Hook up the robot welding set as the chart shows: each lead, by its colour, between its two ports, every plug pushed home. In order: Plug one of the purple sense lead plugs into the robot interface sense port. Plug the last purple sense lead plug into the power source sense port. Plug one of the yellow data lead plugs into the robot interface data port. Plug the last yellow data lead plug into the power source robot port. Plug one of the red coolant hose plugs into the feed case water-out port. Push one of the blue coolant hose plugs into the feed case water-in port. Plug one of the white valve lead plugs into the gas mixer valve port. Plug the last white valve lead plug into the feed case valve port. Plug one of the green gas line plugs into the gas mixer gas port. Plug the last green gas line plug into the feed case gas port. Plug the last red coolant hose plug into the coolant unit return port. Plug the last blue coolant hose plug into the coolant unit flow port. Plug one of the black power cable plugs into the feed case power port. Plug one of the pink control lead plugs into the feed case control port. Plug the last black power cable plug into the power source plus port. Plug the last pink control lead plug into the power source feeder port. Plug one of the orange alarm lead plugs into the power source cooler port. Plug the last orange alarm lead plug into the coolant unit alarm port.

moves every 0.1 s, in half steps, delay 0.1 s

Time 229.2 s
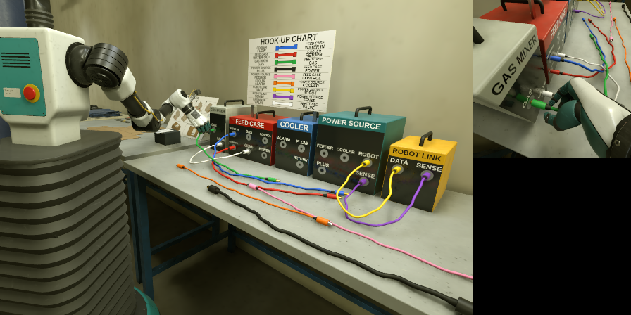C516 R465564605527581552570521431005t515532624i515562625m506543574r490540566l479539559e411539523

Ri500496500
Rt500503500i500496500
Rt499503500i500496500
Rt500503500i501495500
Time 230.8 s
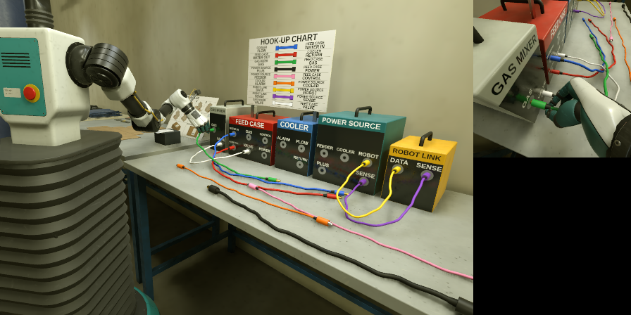C516 R465564605527581552570521431000t516540623i516553625m506543567r490540559l479540553e411539523

R503494508m500500497
R508492515t504531483i507467480m500501498l500501499
R514492520m500501498r500501499l500501499
R516494522m500501499
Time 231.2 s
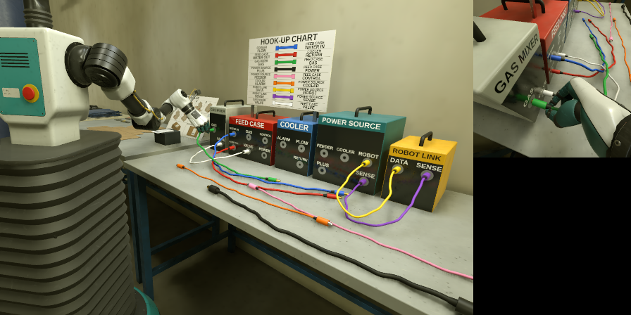C516 R465564605527582551570520431000t515542622i516553625m507544564r490541557l478541552e411537524

R516494518t505528485r500501499l500501499
R512490514i507468481r500502499
R511486509502498498500
hold
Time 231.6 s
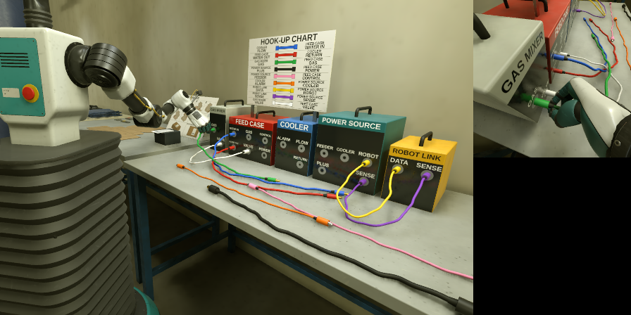C516 R466565607527582551569520431000t512546620i517551624m507545563r490542556l478542551e412535525

R509486509
Rt508524487
hold
hold
R504486500
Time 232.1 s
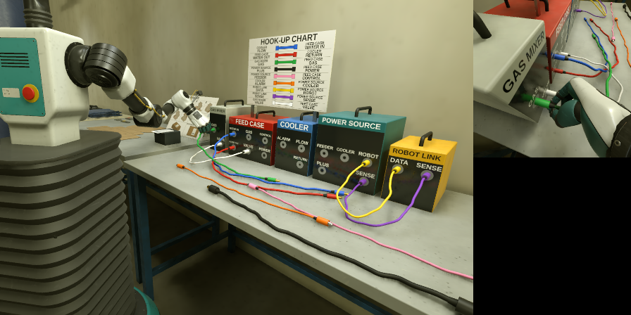C516 R466565607526582551570520431000t510547620i517552624m507545563r490543556l478542551e413534526

R499484494
R493486489
R490486485
hold
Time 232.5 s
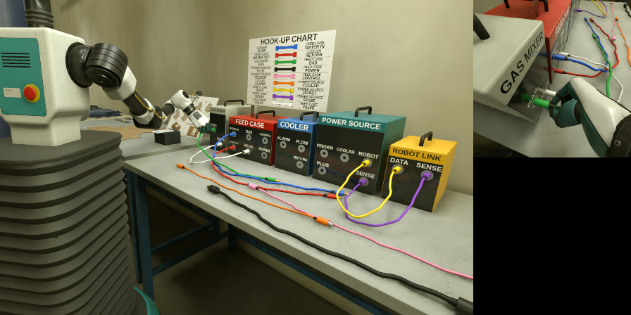C516 R466565607526582552570521432000t510547620i517551624m507545563r490543556l478542551e412536524

R491488487
hold
hold
hold
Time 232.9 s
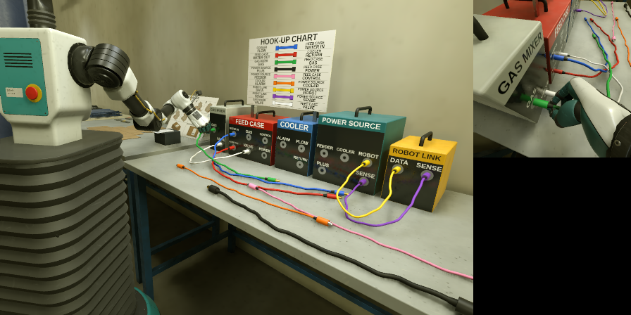C516 R466565606526581552570521432000t510546620i517551624m507545563r490543556l478542551e412538524

R498488500
R505486509
R509486513
R511486513
R509486513
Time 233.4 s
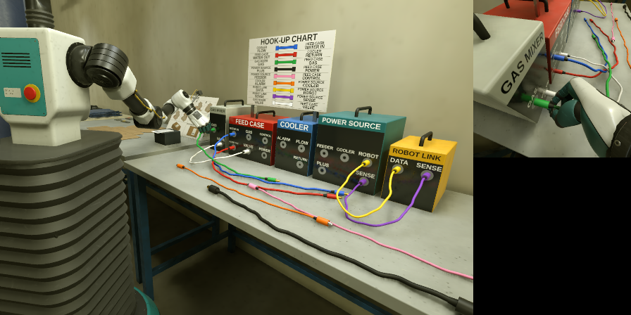C516 R466565607526582551570520431000t510547620i517551624m507545563r490543556l478542551e412535525

R509488511t509524488i507470482
R504488502t507515494i504479489m500500502r500499502l500499501
R501488494t506496501i500498498m500500504r500499503l501498505
R501488494t506483504i499512501m500497508r500498508l500499506
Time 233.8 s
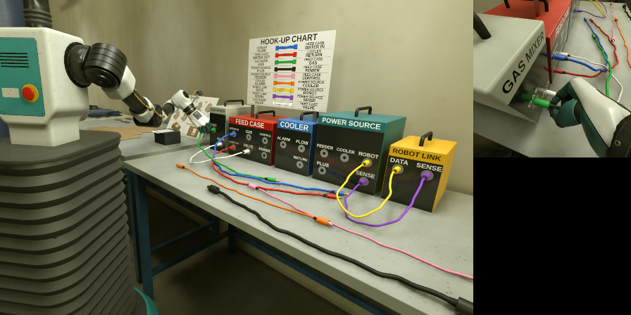C516 R466565607527582551570520431000t510547620i517551624m507545563r490543556l478542551e412535525

R499488494t506481504i498515501m500499509r500498506l501498507
Ri498514501r499499505
R495494493t500494501i499508500r499500503
R493490491i500501500r500500502l500500501
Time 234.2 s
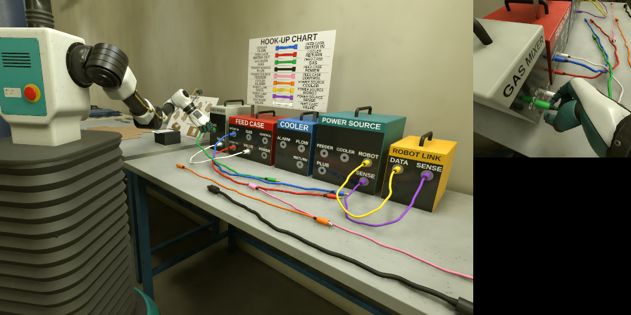C516 R467564607527581552570521432010t515529624i515565625m507543573r490540563l479539559e412536524

R491482489i500498500r500500502
R490468483498494500500
R488456478498488502500
R485454476494478503500
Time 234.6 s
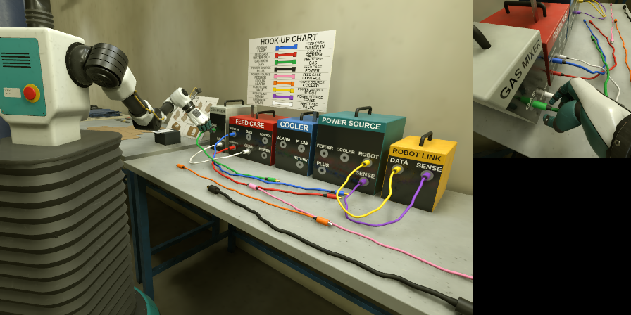C516 R465561605526581552571520432012t515528624i515566625m507544574r490540566l478539560e412538523

R482458478491470505500
R480460482487464505500
R480460482487462507500
R480460482487460507500
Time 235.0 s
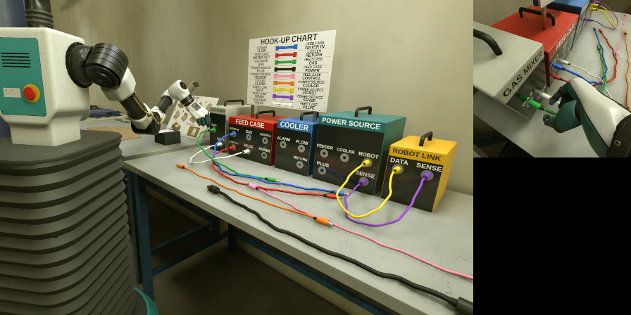C516 R462554601515584551581519445012t515528624i515566625m507544574r490540566l478539560e411541521

R480460482487460507500
R480462482487460505500
R482466484487464505500
R486472486491472505500
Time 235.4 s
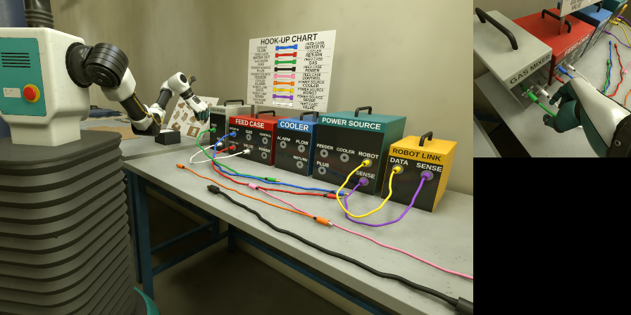C516 R458547597498589545592519467012t515528624i515566625m507544574r490540566l478539560e412542520

R489480491494482503500
R493488495498490502500
R496492498
hold
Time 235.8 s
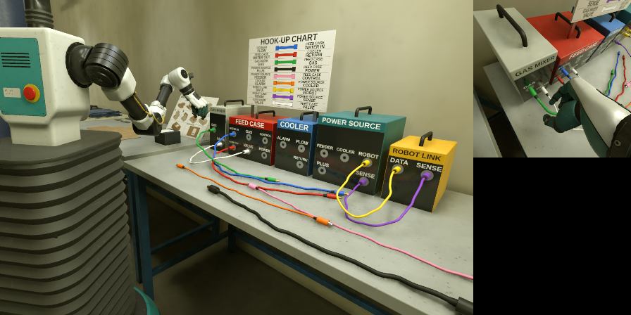C516 R456544596490591540596520480012t515528624i515566625m507544574r490540566l478539560e413542520

hold
hold
B499498496
B497494485
B495488469
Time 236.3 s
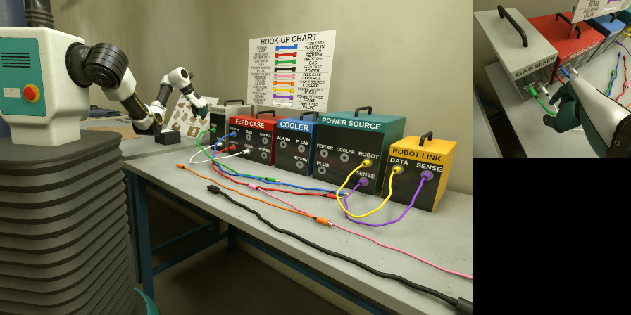C516 R456543595490591540596520480012t515528624i515566625m507544574r490540566l478539560e413542520

B492483453
B489478440
B486474431
B486473428
